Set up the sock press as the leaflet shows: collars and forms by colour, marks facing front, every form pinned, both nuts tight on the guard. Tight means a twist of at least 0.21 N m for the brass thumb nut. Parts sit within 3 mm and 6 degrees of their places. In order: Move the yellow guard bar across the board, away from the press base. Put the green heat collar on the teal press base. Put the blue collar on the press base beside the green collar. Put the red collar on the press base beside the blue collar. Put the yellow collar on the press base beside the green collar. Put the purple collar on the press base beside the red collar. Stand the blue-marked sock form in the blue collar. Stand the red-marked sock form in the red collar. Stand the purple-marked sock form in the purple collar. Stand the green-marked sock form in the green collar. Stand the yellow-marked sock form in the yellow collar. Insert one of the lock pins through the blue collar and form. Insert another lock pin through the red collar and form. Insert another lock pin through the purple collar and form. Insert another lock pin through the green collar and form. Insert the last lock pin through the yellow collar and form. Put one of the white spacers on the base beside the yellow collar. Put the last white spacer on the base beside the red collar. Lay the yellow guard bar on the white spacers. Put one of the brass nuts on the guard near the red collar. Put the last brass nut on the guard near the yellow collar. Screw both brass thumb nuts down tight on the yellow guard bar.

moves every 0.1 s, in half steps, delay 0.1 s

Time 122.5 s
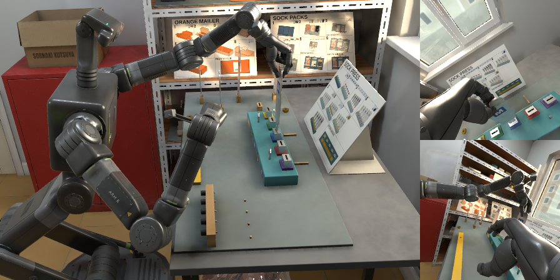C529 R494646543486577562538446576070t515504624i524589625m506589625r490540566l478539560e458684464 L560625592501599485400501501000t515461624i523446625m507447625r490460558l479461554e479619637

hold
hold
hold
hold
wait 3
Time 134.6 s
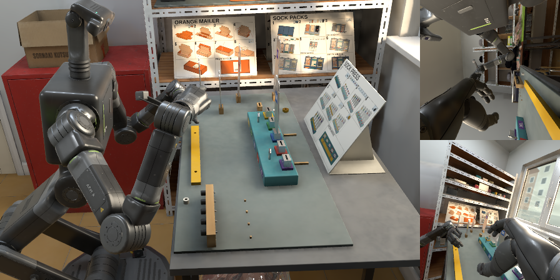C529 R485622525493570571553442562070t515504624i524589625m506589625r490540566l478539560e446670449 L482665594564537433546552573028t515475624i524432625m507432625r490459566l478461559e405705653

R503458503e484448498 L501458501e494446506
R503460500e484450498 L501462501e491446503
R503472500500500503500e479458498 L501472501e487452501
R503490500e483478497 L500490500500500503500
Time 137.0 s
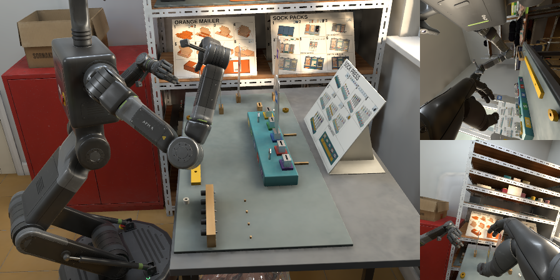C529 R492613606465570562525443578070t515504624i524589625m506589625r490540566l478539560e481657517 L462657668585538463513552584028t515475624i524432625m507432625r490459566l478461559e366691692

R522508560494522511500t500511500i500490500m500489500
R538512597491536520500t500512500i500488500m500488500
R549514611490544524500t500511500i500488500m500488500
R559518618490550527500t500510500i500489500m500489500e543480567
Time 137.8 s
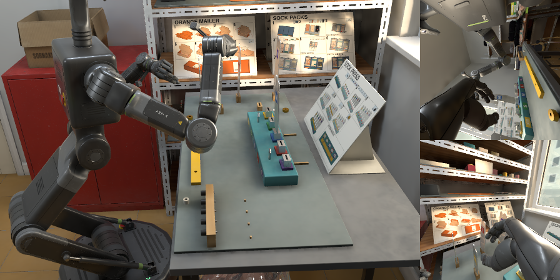C529 R509620640477570567572465561032t515523624i524570626m506570625r490540566l478539560e491651535 L462656668585538463513552584028t515475624i524432625m507432625r490459566l478461559e366691692

R559520627488554528500t500502500i500499500m501500500r499500500l501500500
R560518625488554528500m500501500r499500500
R560518625487554527500r500500501
R556516621488552525500r501500500
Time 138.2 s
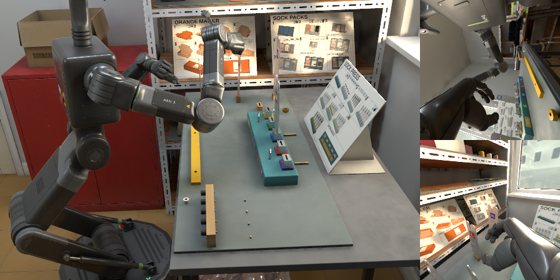C529 R521624664487572568593485535029t515525624i524569625m506569625r489540566l479539560e496646560 L462657668585538463513552584028t515475624i524432625m507432625r490459566l478461559e365690692

R551516612488550522500
R543512593491542520500
R533508568493532515500
R518504536497518508500
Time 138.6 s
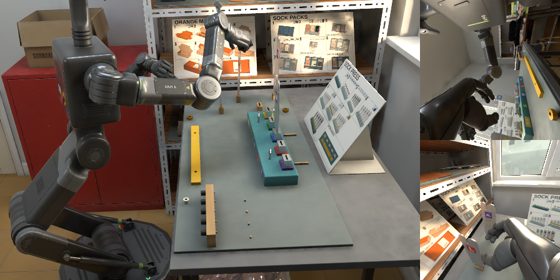C529 R531627684495576565600501507029t515525624i524569626m506569625r490540566l479539560e494637585 L462657669585538463513552584028t515475624i524432625m507432625r490459566l478461559e365690692

hold
hold
hold
L499498499
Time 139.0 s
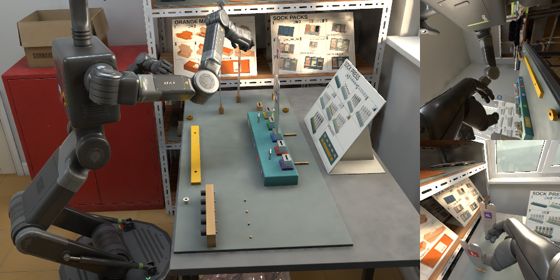C529 R532627687496576565600503502029t515525624i524569626m506569625r490540566l479539560e492633591 L462656668585538463513552584028t515475624i524432625m507432625r490459566l478461559e365690692

hold
hold
R500496494
hold
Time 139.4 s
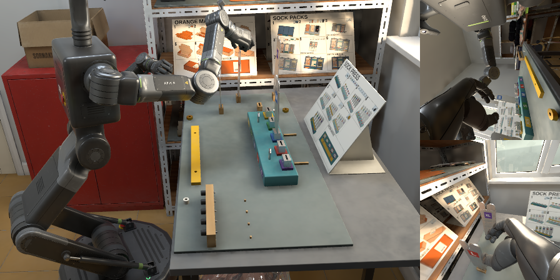C529 R532628687497576565600503502029t515525624i524569626m506569625r490540566l479539560e492634591 L462657669585538463513552584028t515475624i524432625m507432625r490459566l478461559e365690692

hold
hold
R494516508
R490536518
R490554535
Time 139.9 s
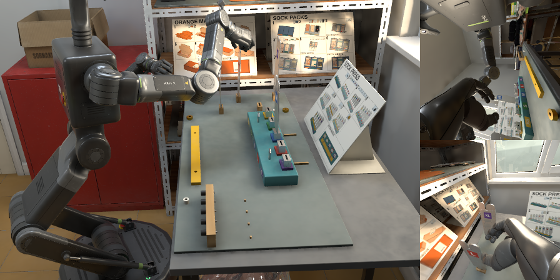C529 R532628687497576565600503502029t515525624i524569626m506569625r490540566l479539560e492634591 L462657669585538463513552584028t515475624i524432625m507432625r490459566l478461559e365690692

R494556542e486516522
R495554547
R498548538e488502520
R498528524e493498513
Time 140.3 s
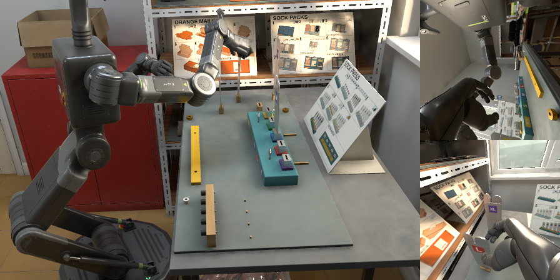C529 R531638694496576564600503502029t515525624i524569626m506569625r490540566l479539560e489637595 L462657669585538463513552584028t515475624i524432625m507432625r490459566l478461559e365691692

R498510507
hold
hold
R500498497
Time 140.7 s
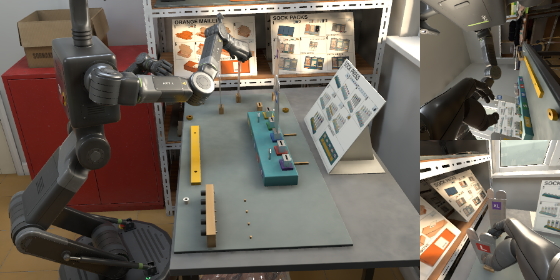C529 R531643698497576565600503502029t515525624i524569626m506569625r490540566l479539560e488637596 L462657669585538463513552584028t515475624i524432625m507432625r490459566l478461559e365690692

R500500500t500505500i500495500m500495500
R503504503499500499500e503490503
R504508507t500505500i500494500m500495500e503486503
R507508507t500505500i500494500m500495500e503484503
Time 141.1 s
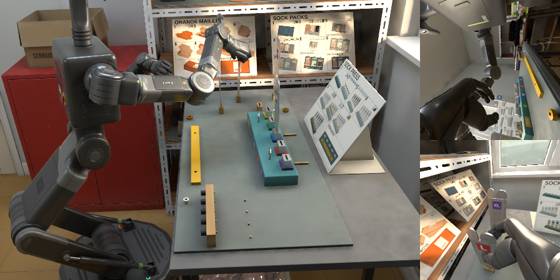C529 R531644699497577564600503502021t515529624i524564626m506565625r490540566l479539560e488637596 L462657669585538463513552584028t515475624i524432625m507432625r490459566l478461559e365690692

R503508506t500504500i500494500m500495500e503486506
R501504504500500500500t500505500i500494500m500495500e501488501
R500504500t500505500i500494500m500495500e503492503
Rt500505500i500494500m500495500e503494500
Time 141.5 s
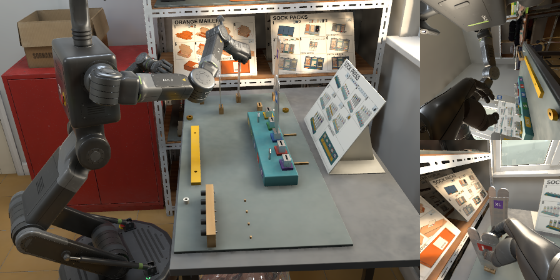C529 R532646701497577564600503502009t515534625i524557626m506559625r490540566l479539560e489634596 L462657669585538463513552584028t515475624i524432625m507432625r490459566l478461559e365690692

Rt500505500i500494500m500495500
R499496499500500500500t500505500m500495500
Rt500502499m500499499
Rt500508497i498495498m500498498r500500499l500501499
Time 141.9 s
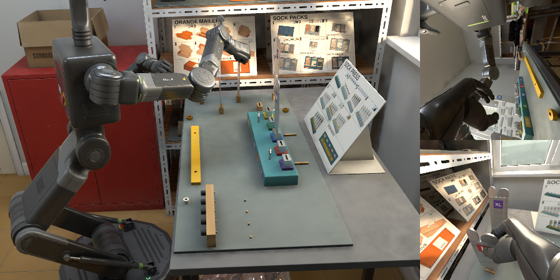C529 R532646701497577564600502502001t515537625i524553627m506554626r490540566l479539560e489634596 L462657669585538463513552584028t515475624i524432625m507432625r490459566l478461559e365691692

Rt501514495i498492497m500496497r500500497l500500497
Rt502518493i498492496m500494497
Rt502516494i498491496r500500497l501500497
Rt502517494r500500497l501501497
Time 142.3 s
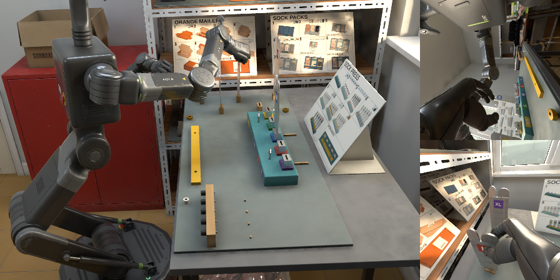C529 R532646701497577564600503502000t515539624i525552626m506553624r491540563l479539557e489634597 L462657669585538463513552584028t515475624i524432625m507432625r490459566l478461559e365691692

Rt502516494i497490496
Rr500500497l500500498
Rr499500497l500500498
hold
Rr500501498l500501498
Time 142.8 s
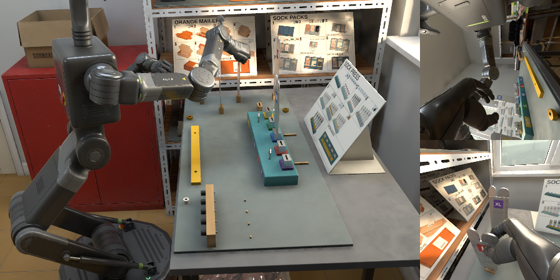C529 R532646701497577564600503502000t515539624i525552626m507553624r490540559l479540554e489634597 L462657669585538463513552584028t515475624i524432625m507432625r490459566l478461559e365691692

R499496496
hold
Rr499501499l500501499
hold
hold
Ri497491497r500501499l501499501
hold
hold
Rl501499501
R500496497
Rl501499501
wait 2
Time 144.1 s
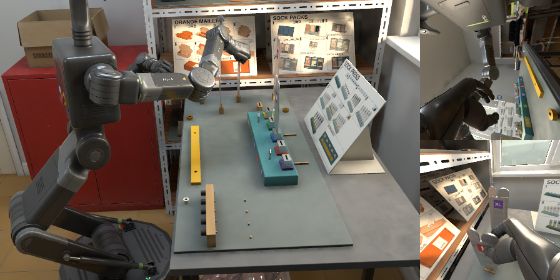C529 R532646701497577564600503502000t515539624i524553626m507553624r490542557l479539553e489634596 L462657669585538463513552584028t515475624i524432625m507432625r490459566l478461559e365691692

hold
R497472497
R497448497e506464503
R497432497e508446503
R500438494e507450502
R502456490
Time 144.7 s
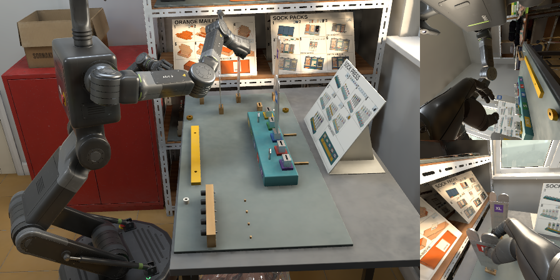C529 R532639701497577564600503502000t515539624i524552626m507553625r490542557l479539553e490628597 L462657669585538463513552584028t515475624i524432625m507432625r490459566l478461559e365691692

R502476484
R499488473
R499486459
R499480439
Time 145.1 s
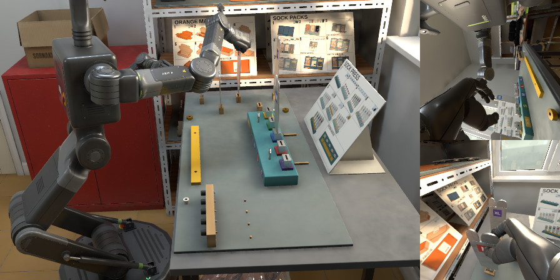C529 R532634699497577564600503502000t515539624i524552626m507554625r490542557l479539553e491625595 L462657669585538463513552584028t515475624i524432625m507432625r490459566l478461559e365691692

R501474424497500500500
R503470408
R501468398497498500500
R502470390497498500500
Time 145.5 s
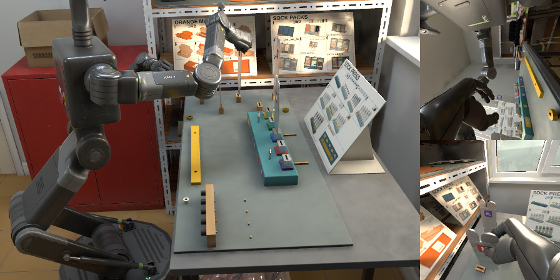C529 R533630686497578563600502501000t515539624i524552626m507554625r490542557l479539553e496627585 L462657669585538463513552584028t515475624i524432625m507432625r490459566l478461559e365691692

R500470385496498499500
R502472384496500499500
R502472384496500499500
R502476384494498497500
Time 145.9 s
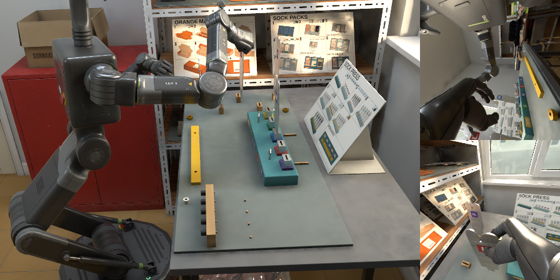C529 R533625665498579561600501502000t515539624i524552626m507554625r490542557l479539553e500629569 L462657668585538463513552584028t515475624i524432625m507432625r490459566l478461559e365691692

R500478385493498498500
R502482384493498498500
R503482385494498497500e494496405
R504484384494498497500
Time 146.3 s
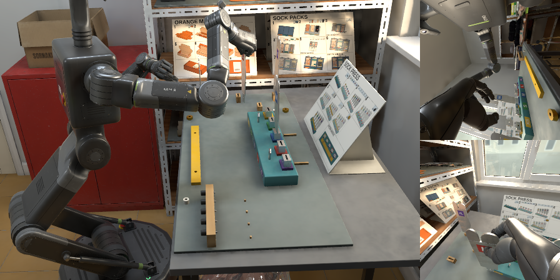C529 R533621644499581558600500502000t515539624i524552626m507554625r490542557l479539553e501630552 L462657668585538463513552584028t515475624i524432625m507432625r490459566l478461559e365691692

R506484386494498497500
R506486386494498497500
R509488386496498496500
R510490387
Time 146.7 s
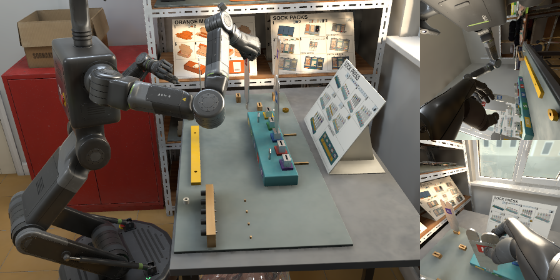C529 R535619622500583556600498503000t515539624i524552626m507554625r490542557l479539553e498629534 L462657668585538463513552584028t515475624i524432625m507432625r490459566l478461559e365691692

R514490386497500497500
R519490387497500497500
R524490390e453488414
R531490394500500497500
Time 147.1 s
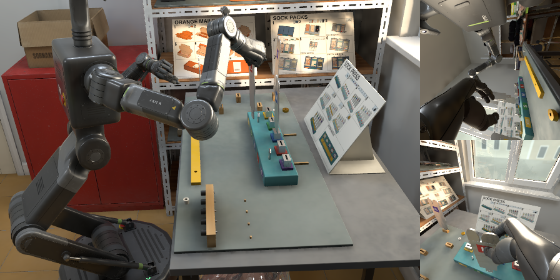C529 R537618600502584554600496503000t515539624i524552626m507554625r490542557l479539553e491629517 L462656668585538463513552584028t515475624i524432625m507432625r490459566l478461559e365691692

R538492396501500499500
R547494402506500500500
R555498410508502503500
R558504424510502504500
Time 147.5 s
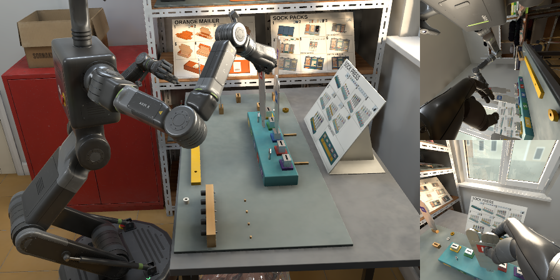C529 R544617581502583555600495504000t515539624i524552626m507554625r490542557l479539553e482627503 L462656668585538463513552584028t515475624i524432625m507432625r490459566l478461559e365690692

R557512439511502506500
R552518455511502506500
R544524471510502504500
R530522485506502503500
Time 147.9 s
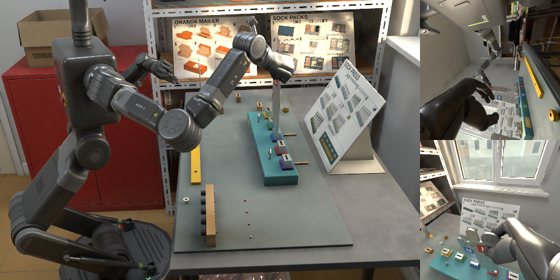C529 R555619568500579561600498503000t515539624i524552626m507554625r490542557l479539553e479628500 L462656668585538463513552584028t515475624i524432625m507432625r490459566l478461559e365690692

R518520493504500501500
R507512499
R501508501
R499502501
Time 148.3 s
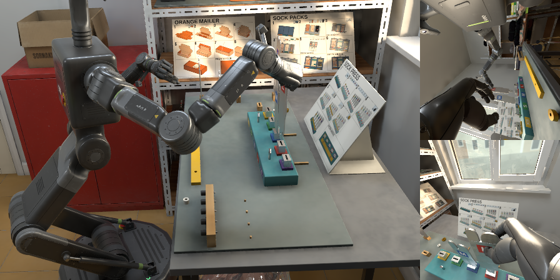C529 R560623566499577564600500502000t515539624i524552626m507554625r490542557l479539553e479630501 L462656668585538463513552584028t515475624i524432625m507432625r490459566l478461559e365690692

hold
hold
hold
hold
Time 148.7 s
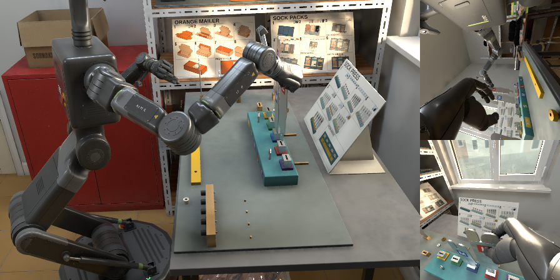C529 R560624566499577564600500502000t515539624i524552626m507554625r490542557l479539553e479630501 L462656668585538463513552584028t515475624i524432625m507432625r490459566l478461559e365690692

R497498503
R497498506
hold
R496496504
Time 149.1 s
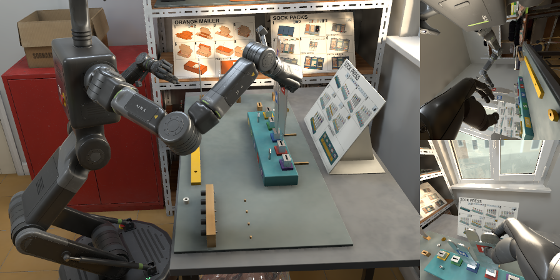C529 R560624566499577564600499502000t515539624i524552626m507554625r490542557l479539553e479630501 L462656668585538463513552584028t515475624i524432625m507432625r490459566l478461559e365690692

hold
hold
hold
hold
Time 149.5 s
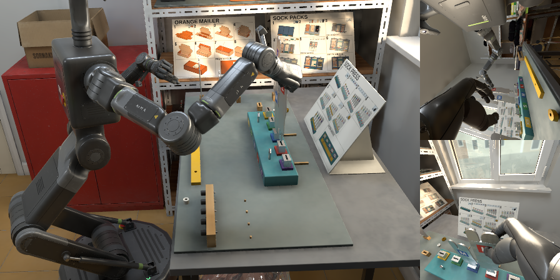C529 R560624566499577564600499502000t515539624i524552626m507554625r490542557l479539553e479630501 L462656668585538463513552584028t515475624i524432625m507432625r490459566l478461559e365690692

hold
hold
hold
hold
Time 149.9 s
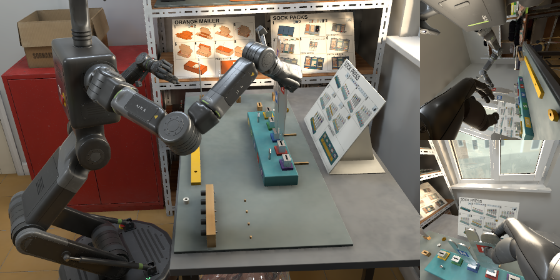C529 R560624566499577564600500502000t515539624i524552626m507554625r490542557l479539553e479630501 L462656668585538463513552584028t515475624i524432625m507432625r490459566l478461559e365690692

hold
R499498501501502501500
R499500501501504501500
R499502499500506500500
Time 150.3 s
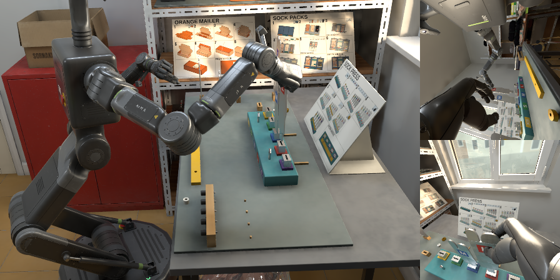C529 R560624566499577564600500502000t515539624i524552626m507554625r490542557l479539553e479630500 L462656668585538463513552584028t515475624i524432625m507432625r490459566l478461559e365690692

R497504497500508500500
R497506497500510500500
R497506497501510499500
R497502500501508499500
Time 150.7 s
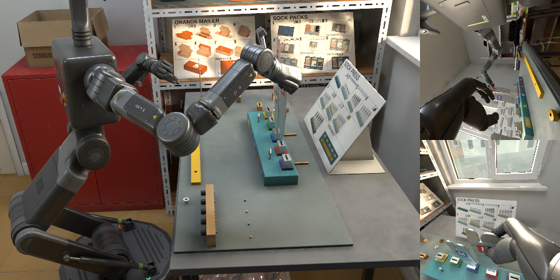C529 R560625566502577564600500497000t515539624i524552626m507554625r490542557l479539553e478630499 L462656668585538463513552584028t515475624i524432625m507432625r490459566l478461559e365690692

R497502500
R499498501500504500500
R499498501500502500500
hold
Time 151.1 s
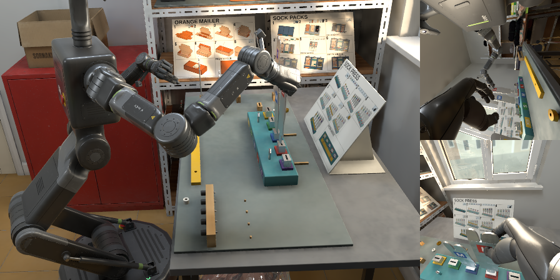C529 R560626566505576565600500493000t515539624i524552626m507554625r490542557l479539553e476630498 L462656668585538463513552584028t515475624i524432625m507432625r490459566l478461559e365690692

hold
hold
hold
hold
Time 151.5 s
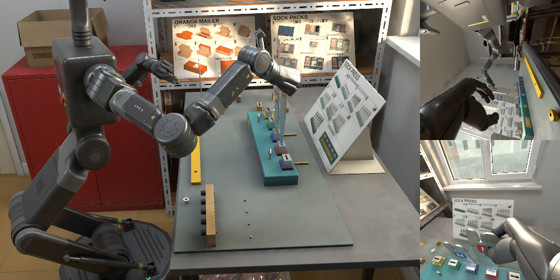C529 R560626566505576565600500493000t515539624i524552626m507554625r490542557l479539553e476630498 L462656668585538463513552584028t515475624i524432625m507432625r490459566l478461559e365690692

hold
hold
hold
hold
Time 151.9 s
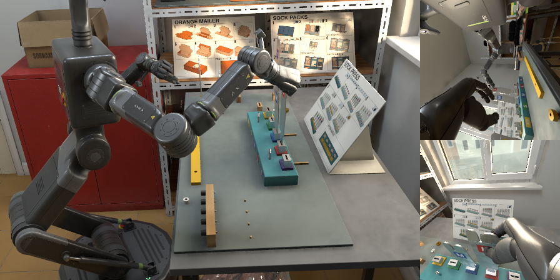C529 R560626566505576565600500493000t515539624i524552626m507554625r490542557l479539553e476630498 L462656668585538463513552584028t515475624i524432625m507432625r490459566l478461559e365690692

hold
hold
hold
hold
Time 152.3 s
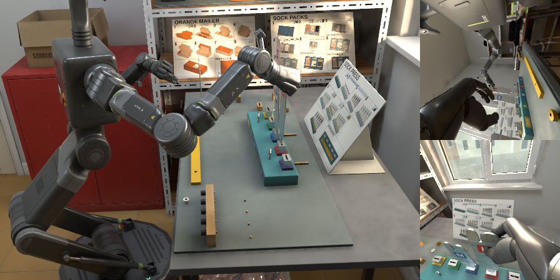C529 R560626566505576565600500493000t515539624i524552626m507554625r490542557l479539553e476630498 L462656668585538463513552584028t515475624i524432625m507432625r490459566l478461559e365690692

hold
hold
hold
R497498500
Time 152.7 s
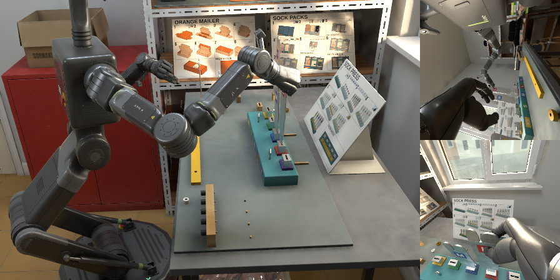C529 R560626566505576565600500493000t515539624i524552626m507554625r490542557l479539553e476630498 L462656668585538463513552584028t515475624i524432625m507432625r490459566l478461559e365690692

hold
R497500500
R497502500
R497506500
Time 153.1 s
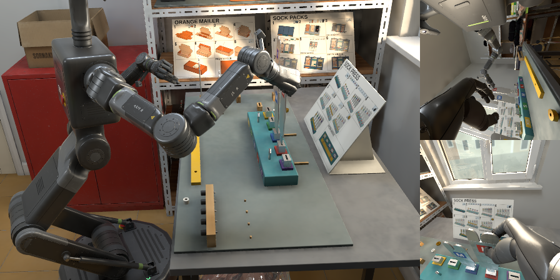C529 R560627565505576565600500493000t515539624i524552626m507554625r490542557l479539553e476630498 L462656668585538463513552584028t515475624i524432625m507432625r490459566l478461559e365690692

R499508501
R499504501
hold
hold
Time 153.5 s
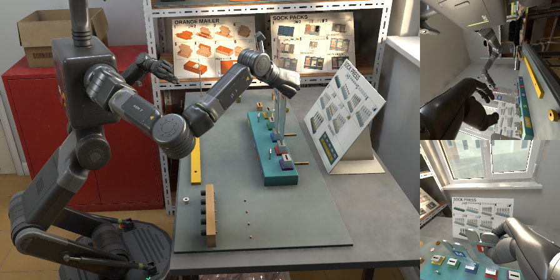C529 R560628565505576565600500493000t515539624i524552626m507554625r490542557l479539553e475630497 L462656668585538463513552584028t515475624i524432625m507432625r490459566l478461559e365690692

hold
R499500501
R499504501
R499512501
R499516501
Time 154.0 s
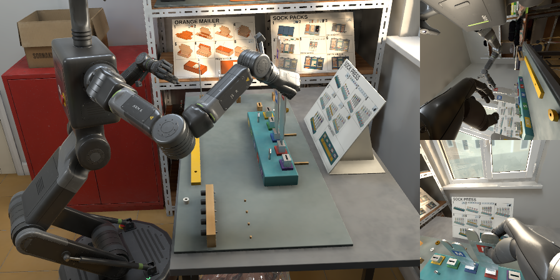C529 R560629565505576565600500493000t515539624i524552626m507554625r490542557l479539553e475630497 L462656668585538463513552584028t515475624i524432625m507432625r490459566l478461559e365690692

R499518501
R499516501
R497518500
R497516500
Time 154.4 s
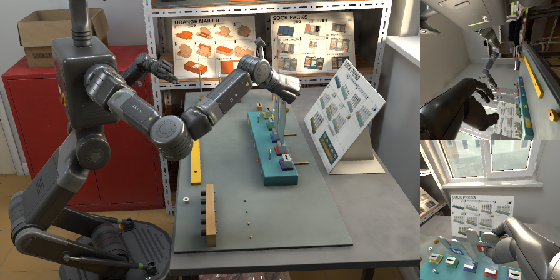C529 R560633565505576565600500493000t515539624i524552626m507554625r490542557l479539553e474631496 L462656668585538463513552584028t515475624i524432625m507432625r490459566l478461559e365690692

R499512501500500497500
R500506503500500494500
hold
hold
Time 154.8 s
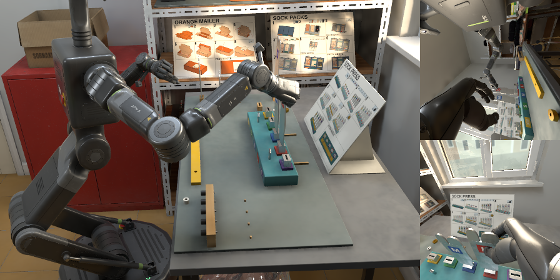C529 R560636565506576565600498493000t515539624i524552626m507554625r490542557l479539553e472631494 L462656668585538463513552584028t515475624i524432625m507432625r490459566l478461559e365690692

hold
hold
hold
R501500501
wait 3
R497500503
